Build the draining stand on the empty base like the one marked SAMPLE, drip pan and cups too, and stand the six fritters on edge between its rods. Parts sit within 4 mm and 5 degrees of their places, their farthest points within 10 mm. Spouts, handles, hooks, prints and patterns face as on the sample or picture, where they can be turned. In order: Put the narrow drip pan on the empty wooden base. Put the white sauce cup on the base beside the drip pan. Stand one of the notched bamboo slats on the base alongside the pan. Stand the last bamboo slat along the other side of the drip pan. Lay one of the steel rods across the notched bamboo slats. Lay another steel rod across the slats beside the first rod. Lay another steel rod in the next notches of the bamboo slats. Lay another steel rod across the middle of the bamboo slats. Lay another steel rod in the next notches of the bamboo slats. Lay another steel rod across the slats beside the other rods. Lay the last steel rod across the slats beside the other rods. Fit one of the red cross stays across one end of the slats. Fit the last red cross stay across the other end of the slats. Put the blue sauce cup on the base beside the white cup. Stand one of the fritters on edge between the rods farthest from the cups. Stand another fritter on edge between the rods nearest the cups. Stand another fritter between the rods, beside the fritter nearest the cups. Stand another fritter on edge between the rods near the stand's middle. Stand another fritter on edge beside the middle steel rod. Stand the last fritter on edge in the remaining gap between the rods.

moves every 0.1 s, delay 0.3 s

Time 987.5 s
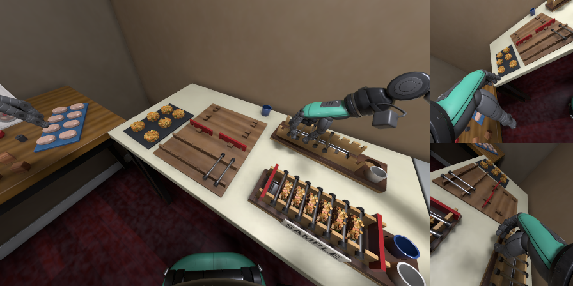C548 R566580329496600502421496561018t515531625i524563626m506563626r490540566l479539559e628534242 L400550298500600501459501409096t515512623i521394624m504394625r487393622l472396602e382512194

R442505490500498499500
R442507490499498500500
R442507491499498500500
R443509491499499499500e473508542
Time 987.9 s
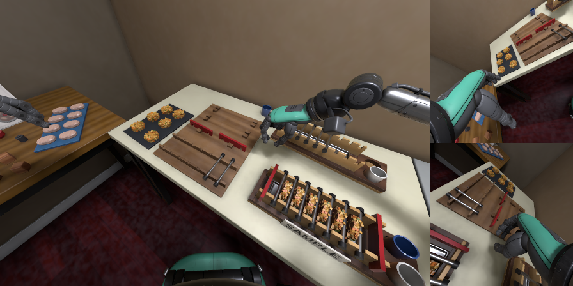C548 R543581325498600502419497559018t515531625i524563626m506563626r490540566l479539559e625537253 L400550298500600501459501409096t515512623i521394624m504394625r487393622l472396602e382512194

R443510491500499499500e469507542
R444511491500498499500e465508540
R448512491e464510535
R460512493
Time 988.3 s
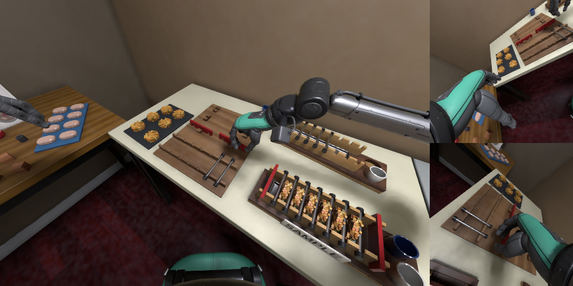C548 R517585321500600500418500557018t515531625i524563626m506563626r490540566l479539559e612541274 L400550298500600501459501409096t515512623i521394624m504394625r487393622l472396602e382512194

R475512495
R488506498
R496502499500499500500
hold
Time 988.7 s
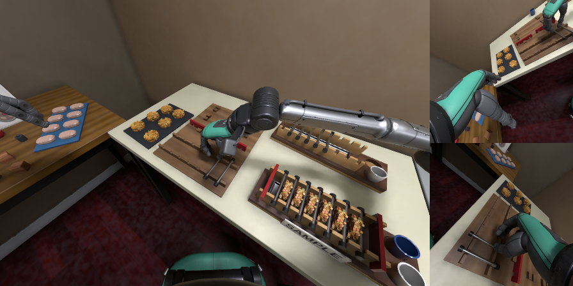C548 R498589318501600500417501556018t515531625i524563626m506563626r490540566l479539559e601544285 L400550298500600501459501409096t515512623i521394624m504394625r487393622l472396602e383512193

R501500500
hold
hold
R501500499
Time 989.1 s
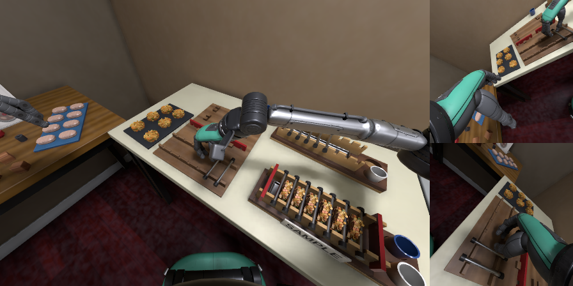C548 R496591317501600500416501555018t515531625i524563626m506563626r490540566l479539559e599545286 L400550298500600501459501409096t515512623i521394624m504394625r487393622l472396602e382512193

R505502497
R510505494
R513510492
R511513492
R507514496
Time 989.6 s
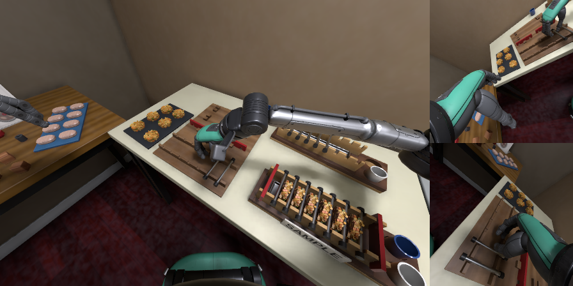C548 R498591317501600500416501555018t515531625i524563626m506563626r490540566l479539559e601545284 L400550298500600501459501409096t515512623i521394624m504394625r487393622l472396602e383512193

R503513498
R500508500
hold
R500500500
